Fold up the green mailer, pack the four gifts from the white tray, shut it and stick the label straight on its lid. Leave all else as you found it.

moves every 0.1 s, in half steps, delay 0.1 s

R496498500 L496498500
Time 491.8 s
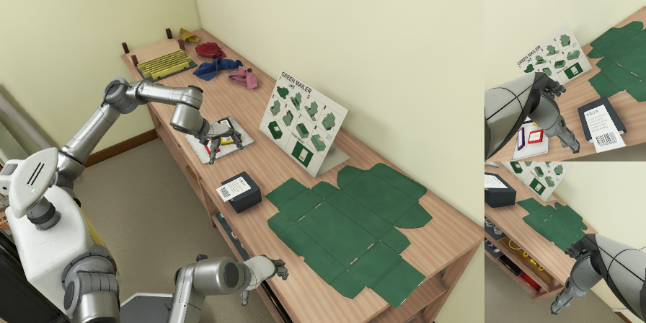C543 R488715361500600500578500563104t509490633i525612635m507613635r489613631e432682265 L463698478500600500422500437104t509510633i525388635m506387635r489387631e374650515

R496494500 L496496500
R498486500e502488502 L498488500e502492498
R498476500e502474502 L498476500e504480498
R496466500e502462502 L496466500e504468500
R496458500e502456502 L496458500e502460500
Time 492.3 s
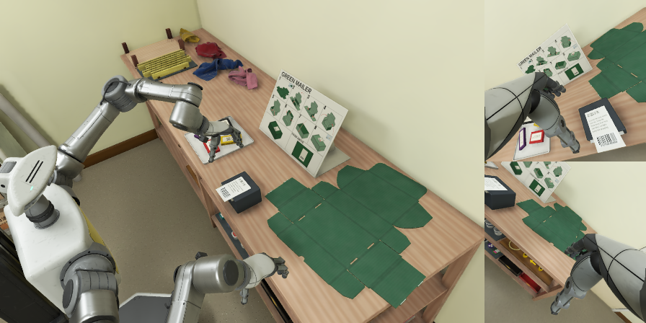C543 R488710361500600500578500563104t509490633i525612635m507613635r489613631e432678265 L463694477500600500422500437104t509510633i525388635m506387635r489387631e374646515

R496448500e504454502 L496448500e502456498
R498442500e504452502 L498442500e502454498
R498446500e504450502 L498446502e502454498
R498452502e502452502 L496454502e502456498
R496454502e502456502 L496456500e502460498
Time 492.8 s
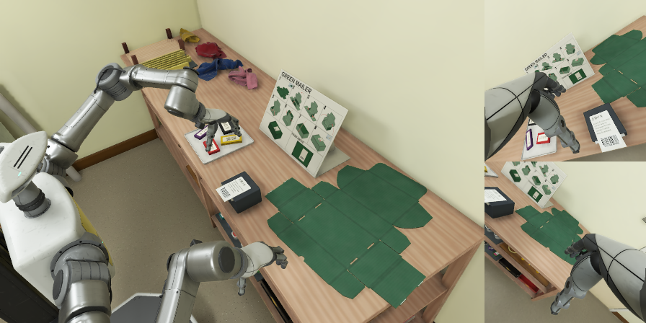C543 R488697361500600500578500563104t509490633i525612635m507613635r489613631e432666266 L463681478500600500422500437104t509510633i525388635m506387635r489387631e373634515

R496456500e502458502 L496458500e504462498
R496460500e502458500 L498458500e504462500
R498454500e502454502 L498454500e504458498
R498454500e502454502 L496454500e502458498
R496458500e502456502 L496458500e502462500
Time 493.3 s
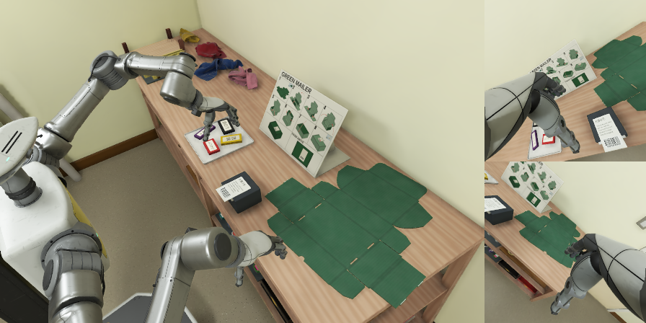C543 R488686361500600500578500563104t509490633i525612635m507613635r489613631e432655266 L463670478500600500422500437104t509510633i525388635m506387635r489387631e373622514

R496456502e502456502 L496458500e502460500
R496454502e502454502 L496456500e504458498
R496454500e502454502 L496454502e502458498
R496458500e502456500 L498458500e504462500
R498456500e502454502 L498458500e504460500
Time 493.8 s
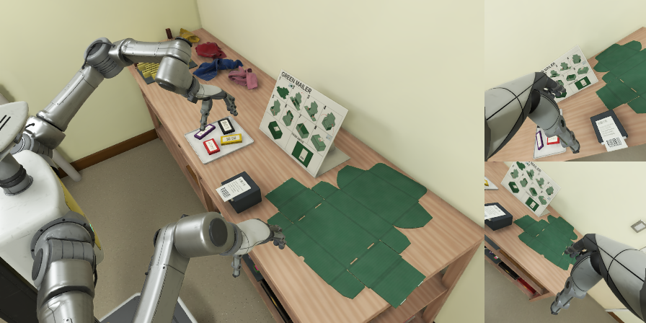C543 R488675361500600500578500563104t509490633i525612635m507613635r489613631e432644265 L463659478500600500422500437104t509510633i525388635m506387635r489387631e373611515

R498452500e502452502 L496454500e504458498
R496454500e502454502 L496454502e502458498
R496458500e502456502 L496456500e502462498
R496460500e502458502 L496460500e504464498
R496462500e502460502 L496464500e504466500
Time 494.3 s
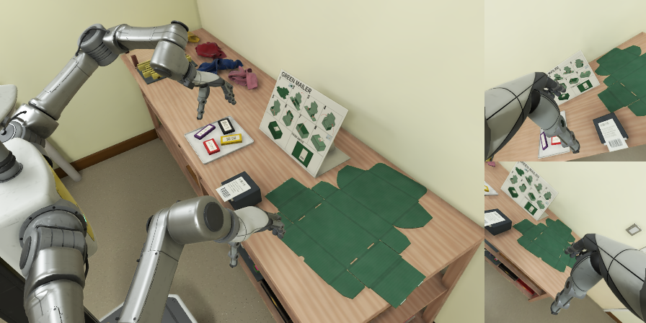C543 R488664361500600500578500563104t509490633i525612635m507613635r489613631e432633265 L463648478500600500422500437104t509510633i525388635m506387635r489387631e373600515

R496468500e500458500 L496470500e504466502
R498480500e500470500 L496480500e504478500
hold
hold
R496496502
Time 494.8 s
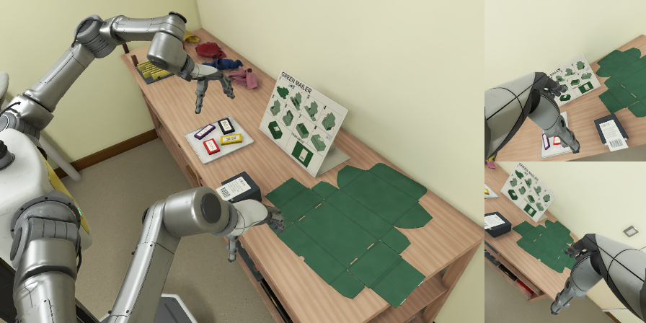C543 R488660361500600500578500563104t509490633i525612635m507613635r489613631e432628265 L463644478500600500422500437104t509510633i525388635m506387635r489387631e373596515

hold
hold
R496496500 E503501
E521508
E552519
E586531
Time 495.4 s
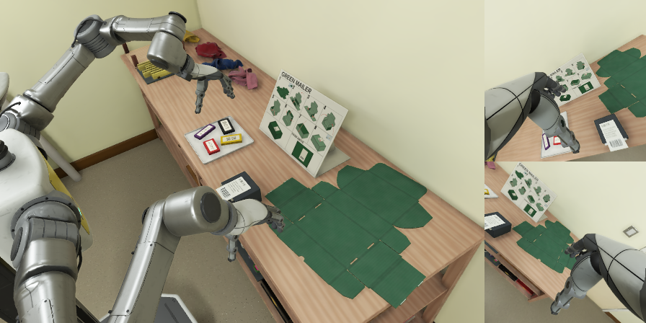C543 R488660361500600500578500563104t509490633i525612635m507613635r489613631e432628265 L463644477500600500422500437104t509510633i525388635m506387635r489387631e373596515

E610539
E616541
E601536
E568524
hold
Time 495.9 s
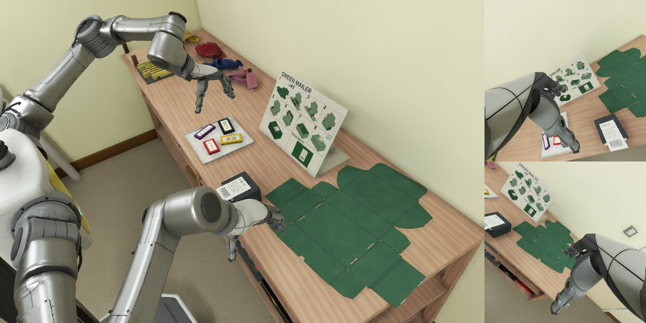C543 R488660361500600500578500563104t509490633i525612635m507613635r489613631e432628265 L463644478500600500422500437104t509510633i525388635m506387635r489387631e373596515

hold
hold
hold
hold
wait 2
B501497500
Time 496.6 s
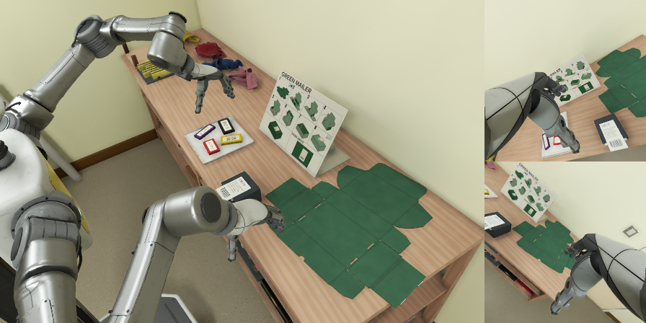C543 R488660361500600500578500563104t509490633i525612635m507613635r489613631e432628265 L463644477500600500422500437104t509510633i525388635m506387635r489387631e373595515

B504490500
B507481499
B511473499
B514465499
B517457499
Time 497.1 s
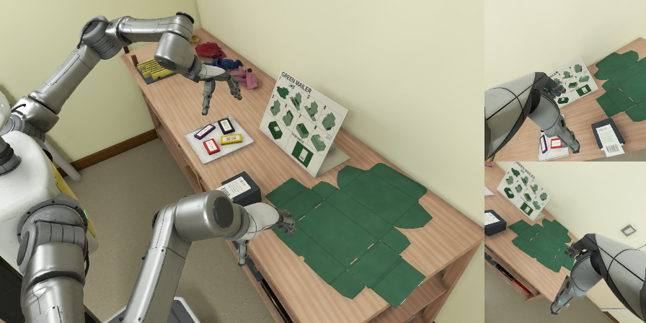C543 R498660355500600500578500562104t509490633i525612635m507613635r489613631e442628259 L473644472500600500422500438104t509510633i525388635m506387635r489387631e384596509

B519451498
B521446498
B523442498
B524439498
B524437497
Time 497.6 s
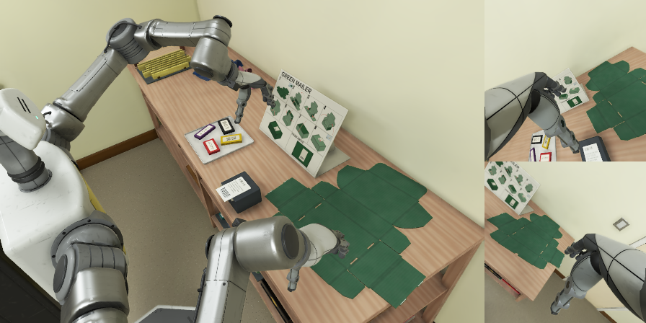C543 R524660338500600500578500562104t509490633i525612635m507613635r489613631e467628243 L501644455500600500422500438104t509510633i525388635m506387635r489387631e412596493

B525436497
B525437498
B524439498
L495498504 B522441498
B521445498
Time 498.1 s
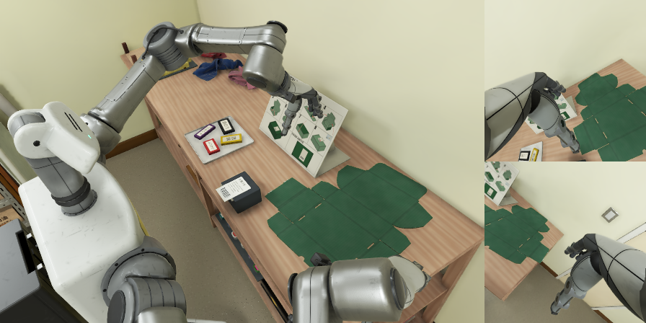C543 R554660319500600500579500561104t509490633i525612635m507613635r489613631e496628225 L532644436500600500421500439104t509510633i525388635m506387635r489387631e442595475

B519451498
B517457498
B515464499
B512472499
B508481499
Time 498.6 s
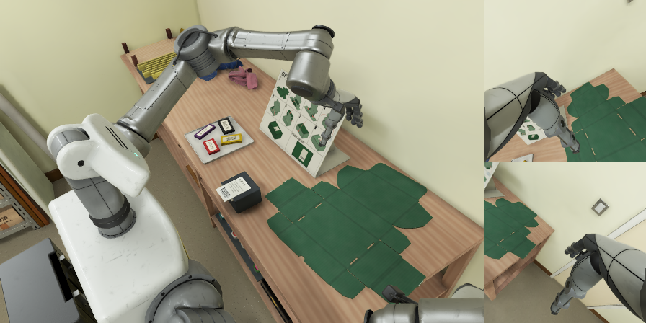C543 R574660306500600500579500561104t509490633i525612635m507613635r489613631e516628213 L552644424500600500421500439104t509510633i525388635m506387635r489387631e463595464

B504489500
hold
hold
hold
hold
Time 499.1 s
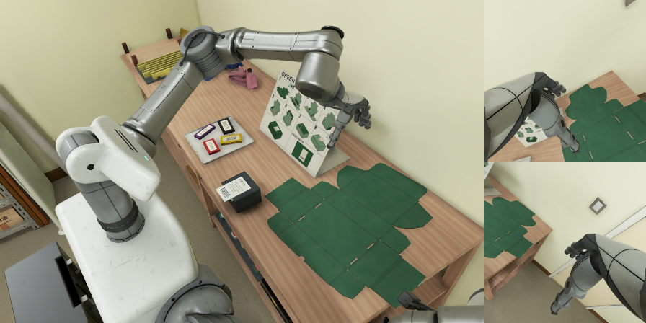C543 R576659305500600500579500561104t509490633i525612635m507613635r489613631e518628211 L554644423500600500421500439104t509510633i525388635m506387635r489387631e465595462

hold
hold
hold
hold
L494498501
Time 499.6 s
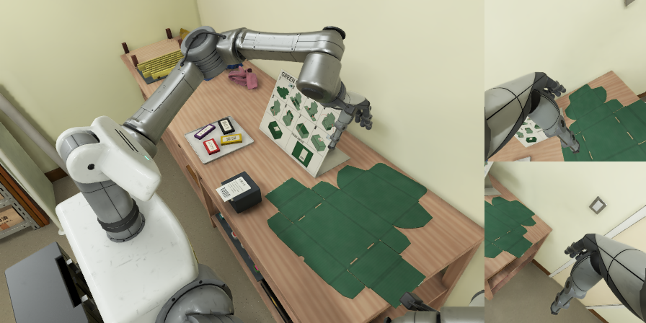C543 R576660305500600500579500561104t509490633i525612635m507613635r489613631e518628211 L555644422500600500421500439104t509510633i525388635m506387635r489387631e465595462

L497502498498500499500
L502510491494500498500
L506520482486498495500e505516504
L509532472476496492500e505524506
L512540461467496490500e506536512
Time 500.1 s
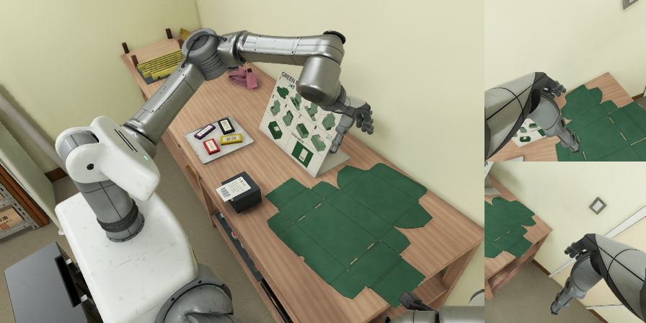C543 R576660305500600500579500561104t509490633i525612635m507613635r489613631e518628211 L556648418503600491421497438104t509510633i525388635m506387635r489387631e466598463

L513548450459494488500e506544515
L515554438450490487500e506550515
L513558427439488488500e504560518
L509556416427484490500e503570520
L505548411416478491500e499578522
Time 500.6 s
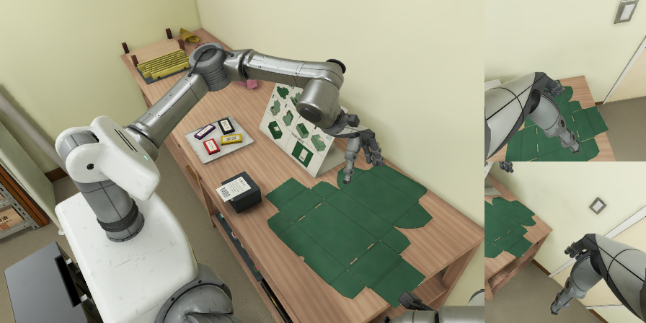C543 R576660305500600500579500561104t509490633i525612635m507613635r489613631e518628211 L561662399515583446426474438104t509510633i525388635m506387635r489387631e467612467

L501538410408474495500e497588520
L494526412399470501500e493594520
L491514420390466509500e491602516
L488504433382462516500e483606515
L486492449375462522500e479610511
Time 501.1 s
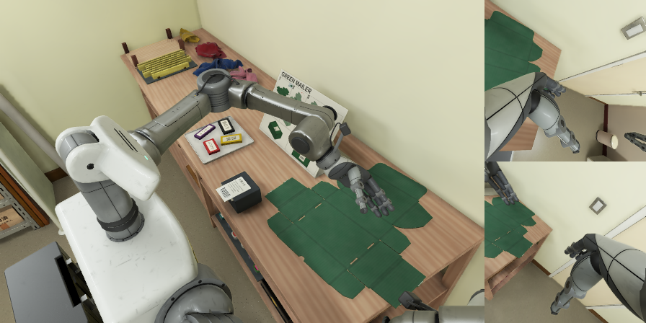C543 R576660305500600500579500561104t509490633i525612635m507613635r489613631e518628211 L562665376537512408444424467104t509510633i525388635m506387635r489387631e465635471

L484482465367462529500e475614506
L482478481361462537500
L477480497353464544500e474616491
L476488515348468547500e471628483
L476504535347470549500e467628477
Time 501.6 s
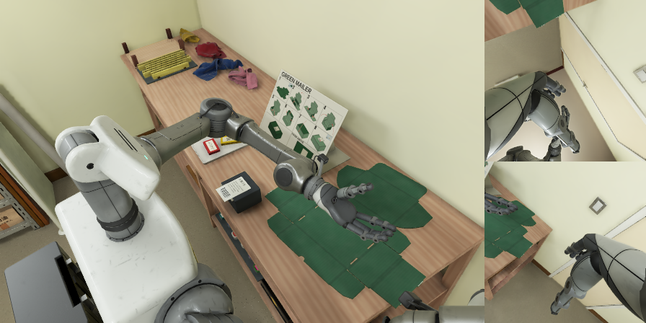C543 R576660305500600500579500561104t509490633i525612635m507613635r489613631e518628211 L560658375573442465470426561104t509510633i525388635m506387635r489387631e459661471

R497498500 L474520551345472548500e465616473
L470542563348472544500e462608468
L465560566352472538500e458600466
L457576566359468533500e460592464
L451586561367466529500e459586461
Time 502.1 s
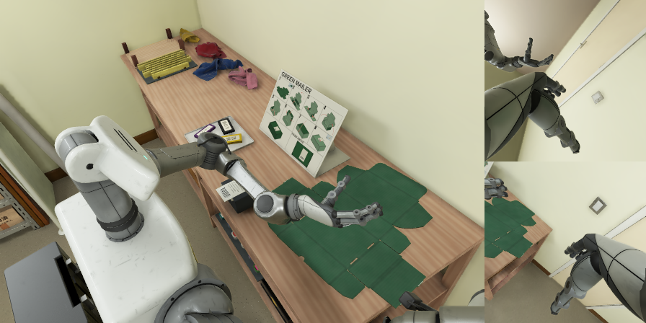C543 R576660305500600500579500561104t509490633i525612635m507613635r489613631e518628211 L553672394588488546459529586104t509510633i525388635m506387635r489387631e449687463

L443594555376462524500e459580458
L438596545387460519500e459572458
L432594536398458515500e462564458
L429588527409456514500e466556459
L430580519423458512500e469548461
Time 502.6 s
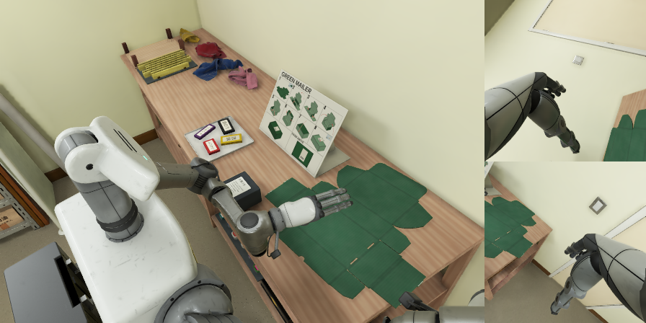C543 R576660305500600500579500561104t509490633i525612635m507613635r489613631e518628211 L537699405566555551432572510104t509510633i525388635m506387635r489387631e438704454

L433570515436460509500e473540467
L439560511447462507500e476534469
L447548507458468506500e482528471
L455538503468474506500e487522477
L466526502478480506500e493516482
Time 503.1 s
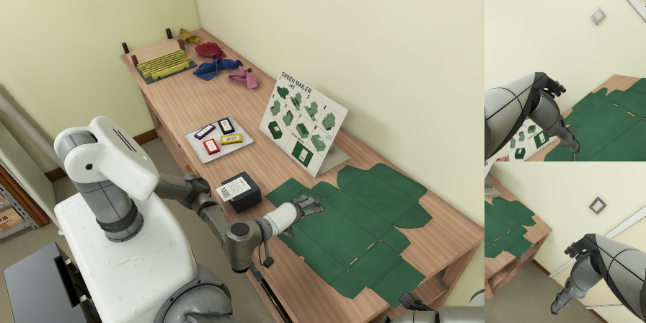C543 R576660305500600500579500561104t509490633i525612635m507613635r489613631e518628211 L522715407549579537433561458104t509510633i525388635m506387635r489387631e431713447

L477516500488486503500e497508488
L488506499494494501500e500504493
hold
hold
hold
hold
